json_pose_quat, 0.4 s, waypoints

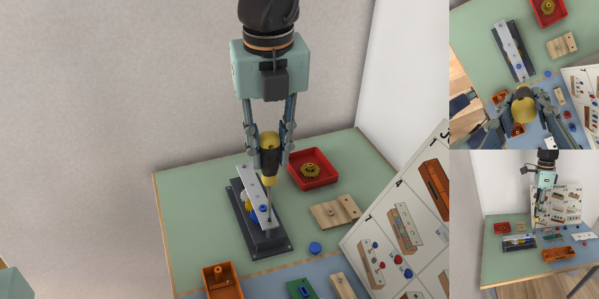R 514 185 246, 1 0 -100, 99 -13 1, 31. Base. Camera 362 -263 652, 14 76 -64, 97 -24 -7
{"arm": {"position": [0.514, 0.185, 0.246], "rotation": [0.002, 0.753, 0.658, 0.003], "gripper": 0.031}, "base": [0.000, 0.000, 0.000]}

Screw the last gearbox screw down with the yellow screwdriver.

{"arm": {"position": [0.515, 0.185, 0.251], "rotation": [-0.003, 0.716, 0.698, 0.004], "gripper": 0.025}}
